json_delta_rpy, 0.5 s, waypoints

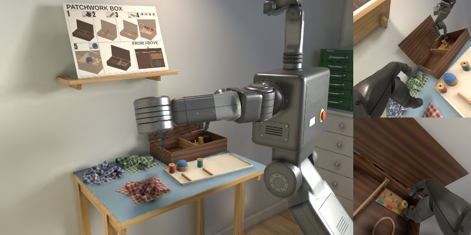R 543 -238 115, 13 -2 -99, 96 -25 13, 36, tips 15 21 124, 23 72 125, 6 73 126, -10 40 66, -21 39 59. L 462 176 172, 26 -21 -94, -73 60 -34, 73, tips 15 -2 125, 24 -90 126, 6 -91 125, -10 -40 66, -21 -39 60. Base. Camera -393 1082 604, 62 -74 -26, -77 -64 -2

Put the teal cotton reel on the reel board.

{"right": {"position": {"x": -106.0, "y": 161.6, "z": -3.2}, "rotation": {"roll": -1.5, "pitch": -1.5, "yaw": 16.9}, "grip": 0.44, "thumb": {"thumb_x": 0.0, "thumb_y": -3.4, "thumb_z": 0.0}, "index": {"index_x": 0.0, "index_y": 2.5, "index_z": 0.0}, "middle": {"middle_x": 0.0, "middle_y": 2.5, "middle_z": 0.0}, "ring": {"ring_x": 0.0, "ring_y": 0.1, "ring_z": 0.0}, "little": {"little_x": -0.2, "little_y": 0.4, "little_z": -0.1}}, "left": {"position": {"x": -0.1, "y": 0.3, "z": -0.1}, "thumb": {"thumb_x": 0.1, "thumb_y": -0.1, "thumb_z": -0.1}, "index": {"index_x": 0.0, "index_y": -0.2, "index_z": 0.0}, "middle": {"middle_x": -0.1, "middle_y": -0.4, "middle_z": -0.1}, "ring": {"ring_x": 0.0, "ring_y": 0.1, "ring_z": -0.1}, "little": {"little_x": 0.2, "little_y": 0.0, "little_z": 0.0}}}
